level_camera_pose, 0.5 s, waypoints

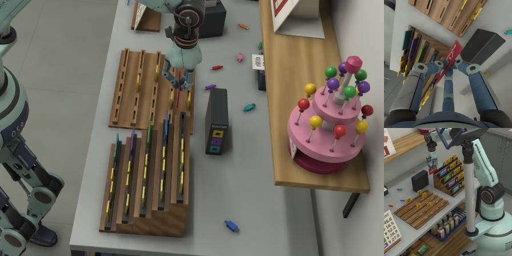R 85 1069 1147, 0 100 0, 100 0 -2, 0, tips 0 -9 146, 6 4 145, -4 4 146. Base. Camera 2132, 8 73 68, 99 -11 0
R521767537500600500600500498000t500500500i500500500m500500500 B500500500

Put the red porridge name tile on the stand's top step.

R525767515500600501600500496033t500527483i470482472m529482471 B499500500
